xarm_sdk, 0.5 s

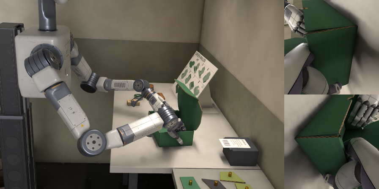R 636 -98 26, 58 8 -81, -14 99 0, 21, tips 15 33 123, 21 71 125, 4 68 125, -12 64 122, -27 65 109. L 618 131 39, 80 -3 -59, 3 100 -1, 30, tips 15 -25 124, 21 -70 125, 4 -69 125, -12 -70 121, -28 -72 109. Base. Camera 348 -1442 745, 7 93 -35, 100 -6 5
right.set_servo_cartesian([635.5, -98.3, 26.3, -179.7, 36.0, -171.8])
right.set_gripper_position(184)
right.move_thumb(15.4, 33.4, 123.5)
right.move_index(21.0, 70.7, 125.2)
right.move_middle(3.7, 67.6, 125.4)
right.move_ring(-12.4, 63.9, 121.6)
right.move_little(-27.3, 64.5, 109.4)
left.set_servo_cartesian([617.7, 131.0, 38.7, -179.1, 53.6, 179.2])
left.set_gripper_position(264)
left.move_thumb(15.1, -24.5, 123.8)
left.move_index(20.6, -69.6, 125.1)
left.move_middle(4.2, -69.1, 125.0)
left.move_ring(-12.4, -69.6, 121.4)
left.move_little(-27.8, -71.5, 109.4)
base.move(0.0, 0.0, 0.0)

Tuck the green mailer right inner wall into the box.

right.set_servo_cartesian([637.8, -103.9, 24.7, -179.6, 36.0, -172.0])
right.set_gripper_position(0)
right.move_thumb(18.9, 69.6, 106.5)
right.move_index(20.0, 47.0, 118.1)
right.move_middle(4.6, 50.7, 120.6)
right.move_ring(-11.5, 54.8, 118.7)
right.move_little(-27.2, 62.3, 109.4)
left.set_servo_cartesian([617.8, 131.5, 30.1, -180.2, 54.7, 178.0])
left.set_gripper_position(266)
left.move_thumb(15.5, -24.8, 123.5)
left.move_index(20.6, -69.5, 125.1)
left.move_middle(4.2, -70.1, 124.3)
left.move_ring(-12.4, -69.7, 121.4)
left.move_little(-27.8, -71.7, 109.4)
base.move(0.0, -0.1, 0.0)
